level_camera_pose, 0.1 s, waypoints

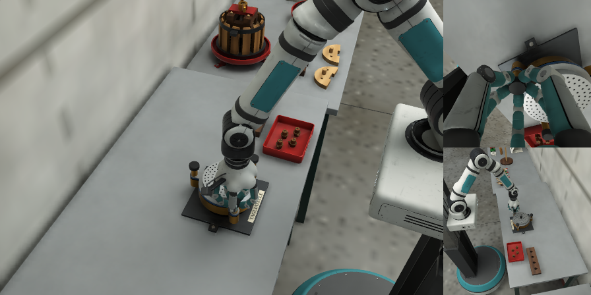R 48 901 737, 0 100 0, 17 0 98, 23, tips 0 -20 145, 18 -8 145, 14 14 145, -9 17 145, -19 -5 145. Base. Camera 1010, 1 69 72, 100 -2 0
R512725434500600500517500598023t500500500i500500500m500500500r500500500l500500500 B500500500

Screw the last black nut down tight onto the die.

R512725434501600500513500599009t501518489i478518482m476483482r507474484l528496483
